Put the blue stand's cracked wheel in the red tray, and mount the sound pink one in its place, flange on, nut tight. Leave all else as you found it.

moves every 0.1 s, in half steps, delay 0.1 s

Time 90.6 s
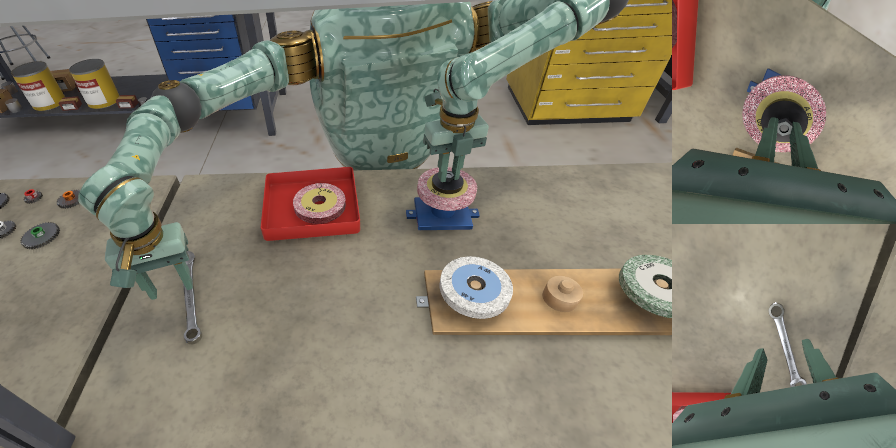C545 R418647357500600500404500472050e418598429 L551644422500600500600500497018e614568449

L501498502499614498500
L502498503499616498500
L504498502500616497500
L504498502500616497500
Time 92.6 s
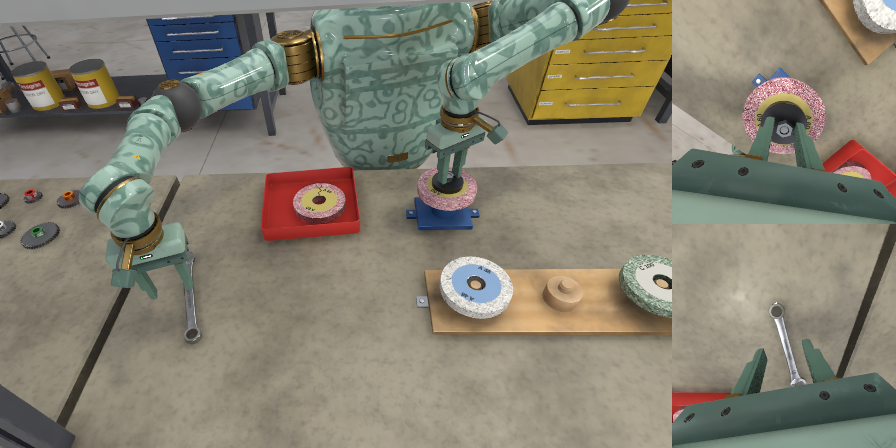C545 R418647357500600500404500472050e418598429 L551644422500600500412500452028e614568449

L501500502500410500500
L500498500498390501500
L498498501498386501500e497494502
L500498503498384501500
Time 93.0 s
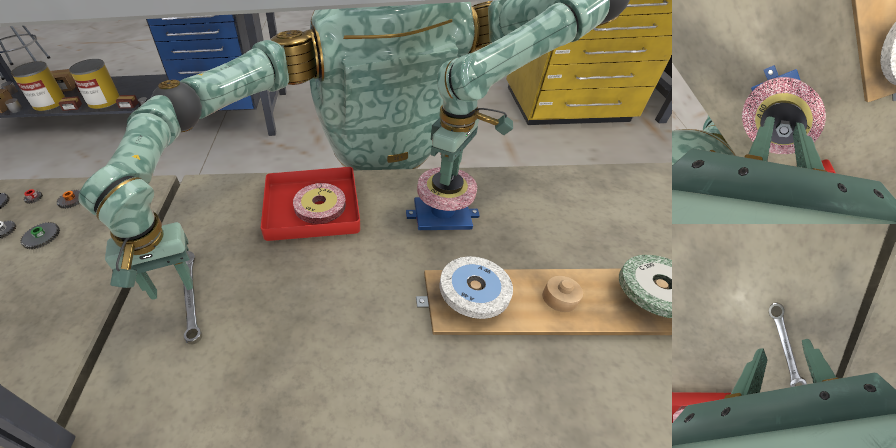C545 R418647357500600500404500472050e418598429 L551645422500600500448500414028e614568449

L501500502498384501500
L501500502500384503500
L501500502501384502500
L500498500500384500500
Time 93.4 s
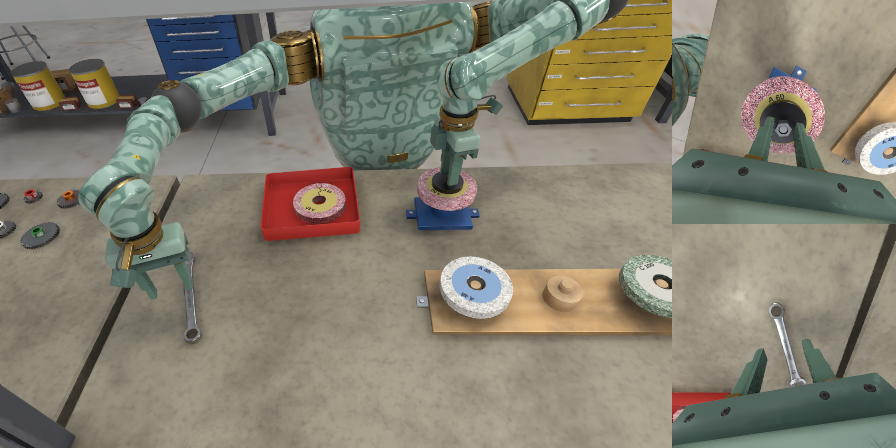C545 R418647357500600500404500472050e418598429 L551645422500600500539500408028e614568449

L498498501500384500500
L498498501498386501500e497494502
L501500502498384501500
L501500502500384500500
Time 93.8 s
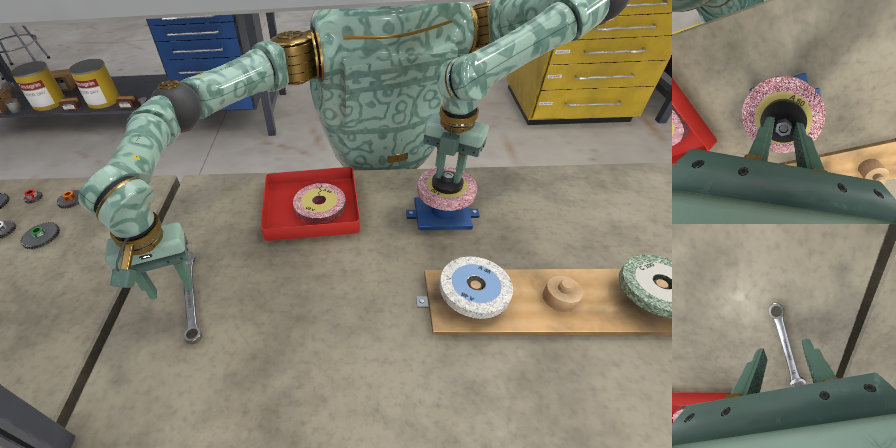C545 R418647357500600500404500472050e418598429 L551644422500600500591500458028e614567449

L501498502500384500500
L500498500498384501500
L500500500498384501500
L501500502500384500500
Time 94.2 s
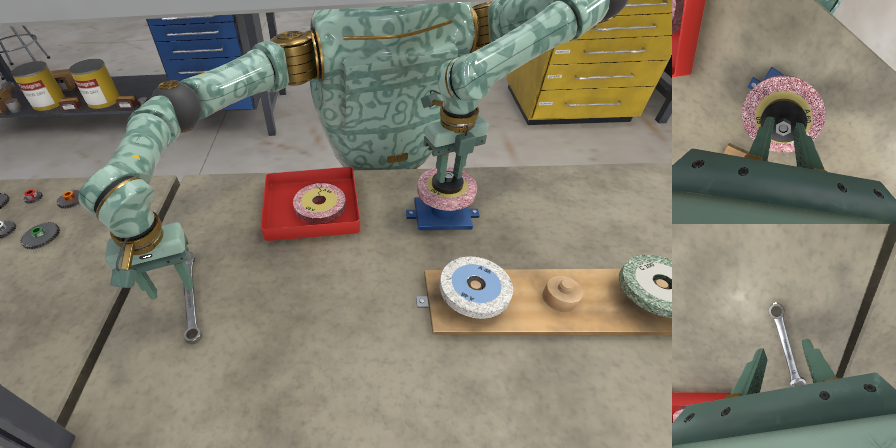C545 R418647357500600500404500472050e418598429 L551644422500600500592500539028e614567450

L500500503500384500500
L498498501500384500500e497492502
L498498501500390500500
L501498502500432500500
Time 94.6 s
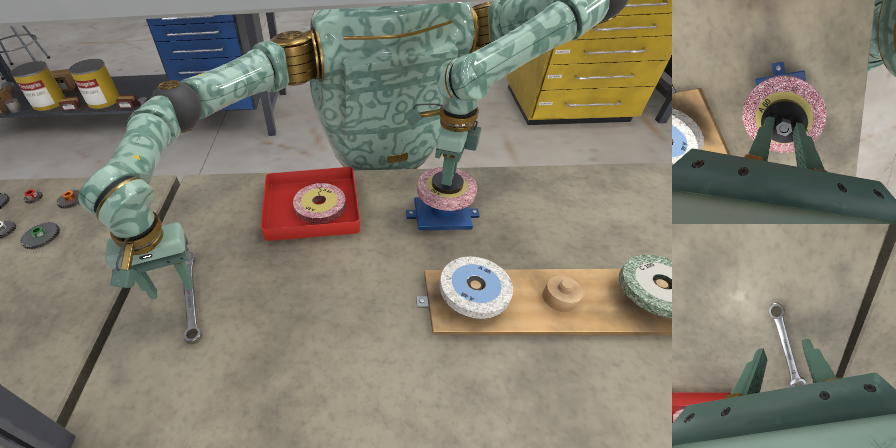C545 R418647357500600500404500472050e418598429 L551644422500600500523500597028e613566450

L501500502500474500500
hold
L500500500500500500472
hold
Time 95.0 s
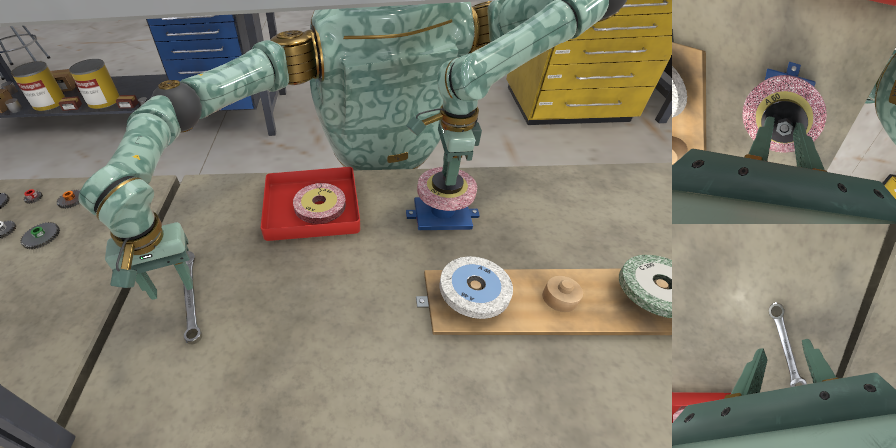C545 R418647357500600500404500472050e418598429 L551645422500600500502500600028e613567450

L500498500
hold
L500498500498508501500
L500498500498546501500
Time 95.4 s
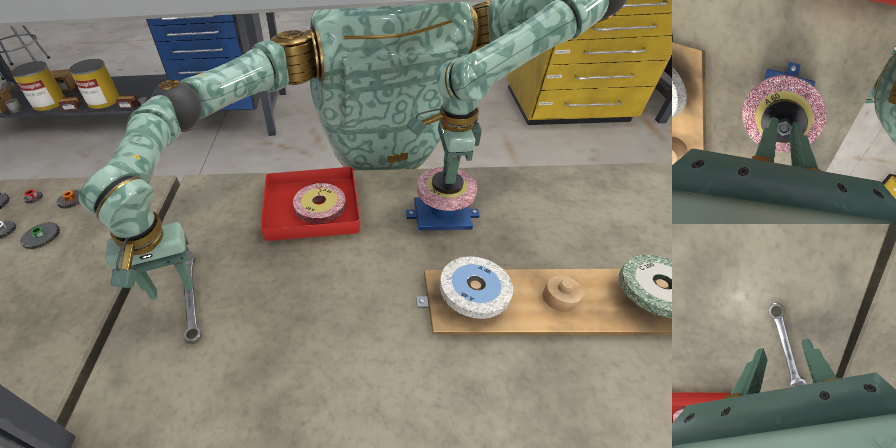C545 R418647357500600500404500472050e418598429 L551645422500600501503499600018e613567450

L500498500500588500500
L500498500500610500500
L500498500500614500500
L501498502500616500500
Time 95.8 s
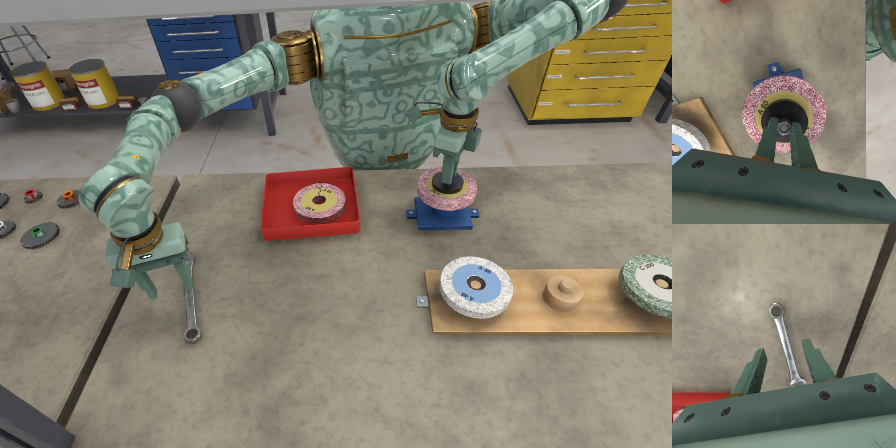C545 R418647357500600500404500472050e418598429 L551645422500600500560500580018e614567450

L501498502500616500500
L501498502500616497500
L501498502500616497500
L501498502502616499500
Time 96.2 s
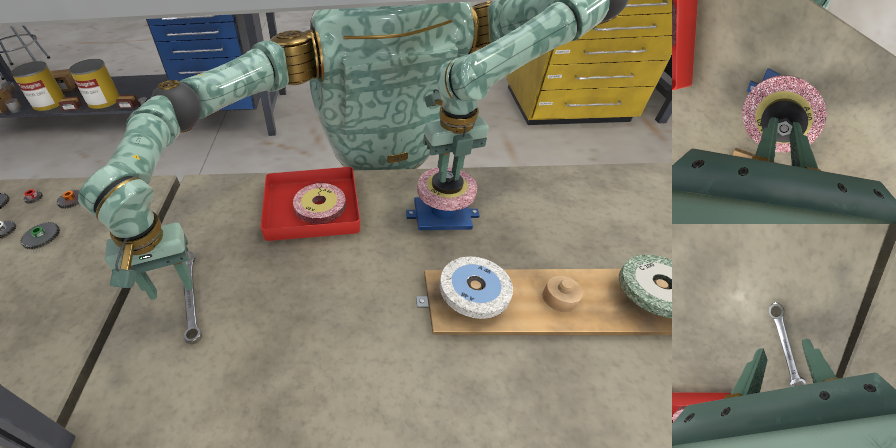C545 R418647357500600500404500472050e418598429 L551645422500600500600500508018e614568449

L502498503502616499500
L502498503500616500500
L502498503499614498500
L504498502500616497500
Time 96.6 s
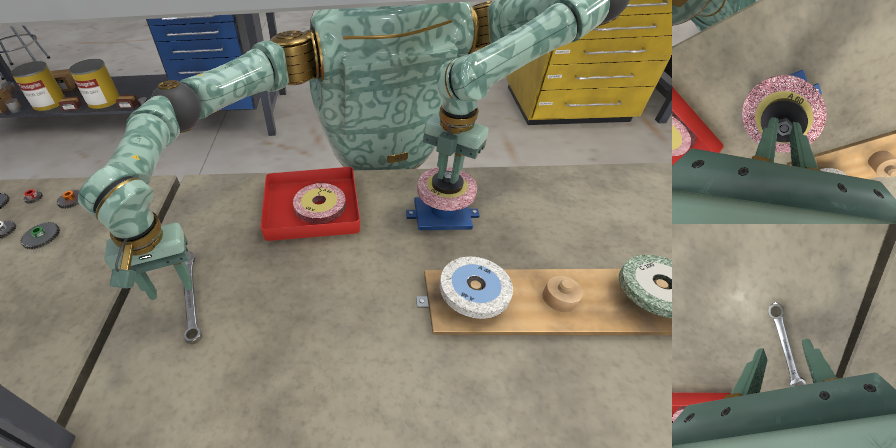C545 R418647357500600500404500472050e418598429 L551645422499600500565500424018e614568449

L504498502500616497500
L504498502500616497500
L504498502500616497500
L504498499500618497500
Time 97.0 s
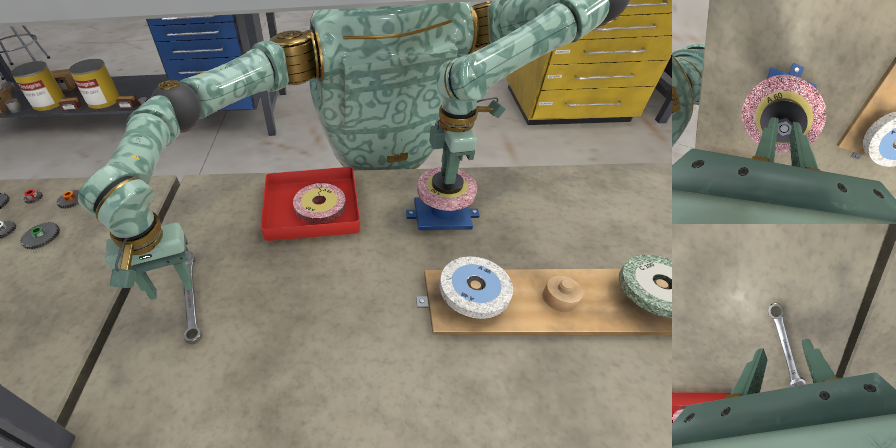C545 R418647357500600500404500472050e418598429 L551645422499600500498500400018e614568449

L504498499500618497500e494492502
L504498499499616498500
L504498499499608498500
L504498499499570498500
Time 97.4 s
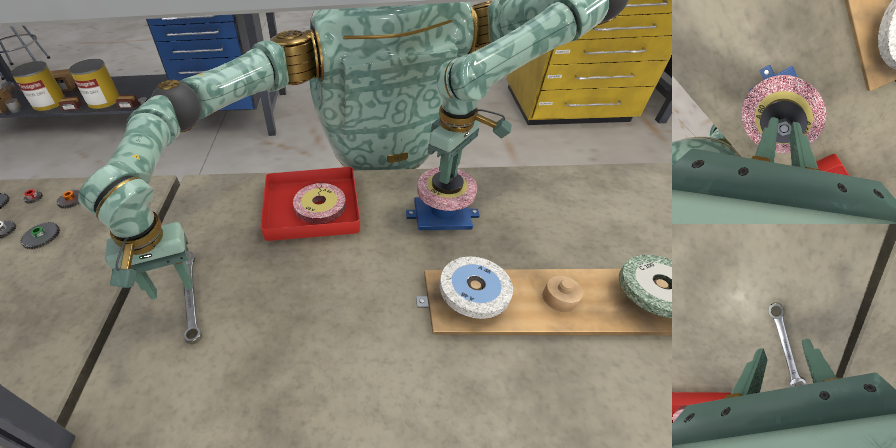C545 R418647357500600500404500472050e418598429 L551645422499600500418500442018e614568449

L503498498499526498500
hold
hold
L503498498499498498510
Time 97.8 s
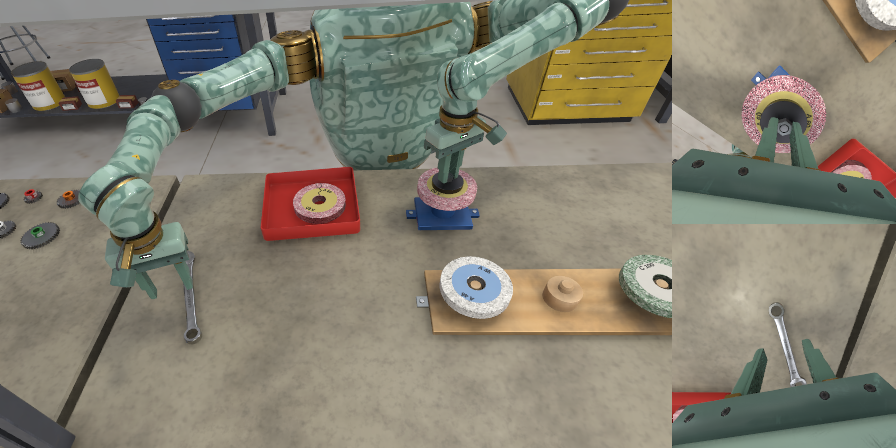C545 R418647357500600500404500472050e418598429 L551645422499600500412500452018e614568449

hold
L501500502500492500500
L500500503500454500500
L500500503500410500500
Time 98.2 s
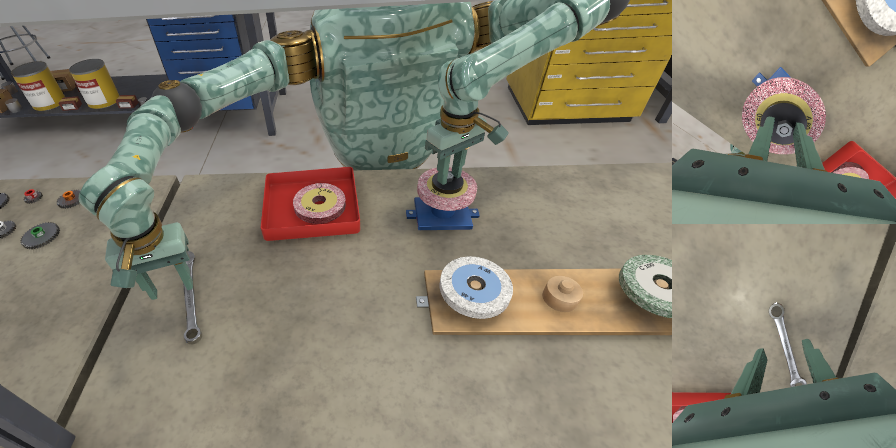C545 R418647357500600500404500472050e418598429 L551645422500600500419500441028e614568449

L500498500500388500500
L500498500498384501500
L501498502498384501500e497494502
L500500503498384501500
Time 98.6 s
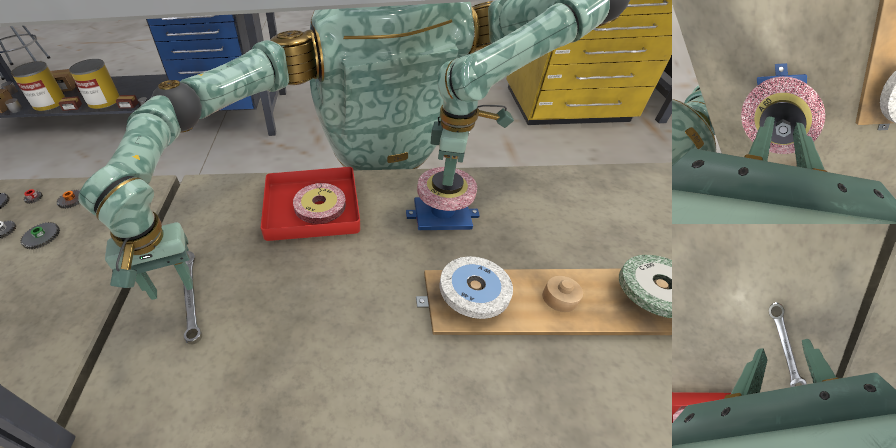C545 R418647357500600500404500472050e418598429 L551645422500600500478500403028e614568449

L500500503500384500500
L501500502500384500500
L500498500500384500500
L500498500498384501500
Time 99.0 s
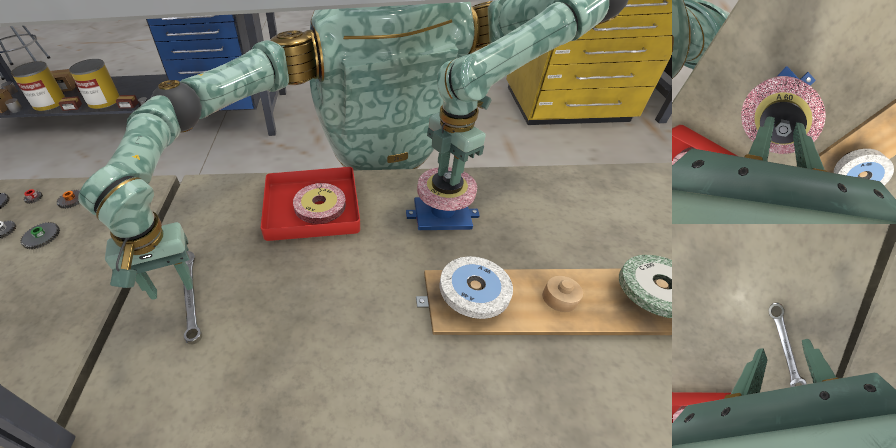C545 R418647357500600500404500472050e418598429 L551645422500600500557500418028e614568449

L501500502498384501500
L501500502498384501500
L500498500500384500500e494492502
L498498501500384500500
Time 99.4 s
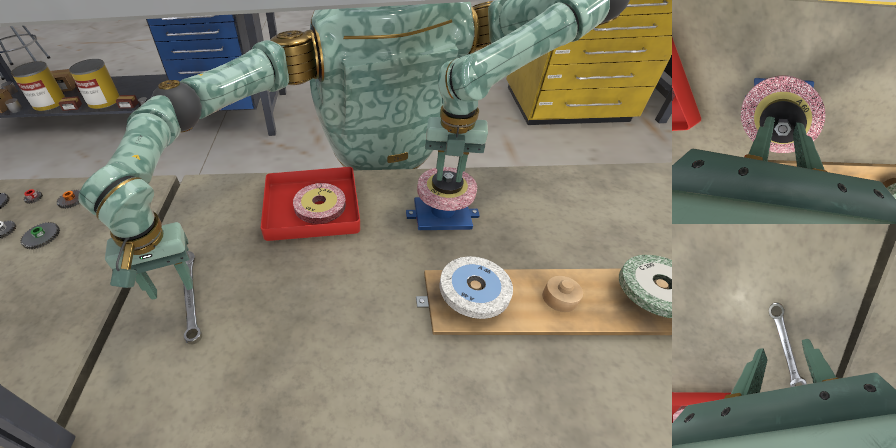C545 R418647357500600500404500472050e418598429 L551645422500600500600500499028e614567450

L500500503500386500500
L501500502498386501500
L500498500498384501500
L500498500498384501500
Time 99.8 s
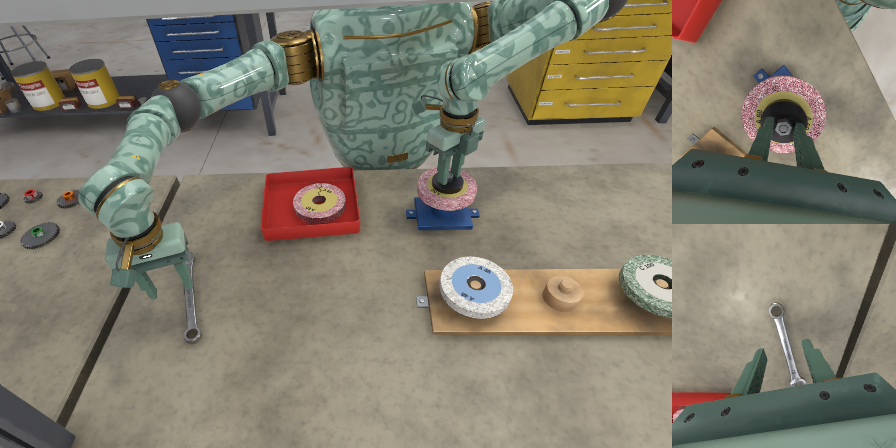C545 R418647357500600500404500472050e418598429 L551645422500600500568500573028e614567450

L500498503500384500500
L501500502500390500500
L500500500500430500500
hold
